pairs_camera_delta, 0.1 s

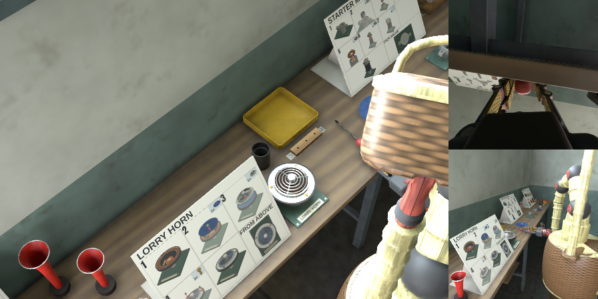R 467 3 1833, -56 -59 58, -78 60 -15, 42. Base. Camera 1552, -7 -57 -82

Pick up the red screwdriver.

position x=+0 y=+0 z=+1 grip=-37 | base forward=+0 left=+0 turn_left=+0.0
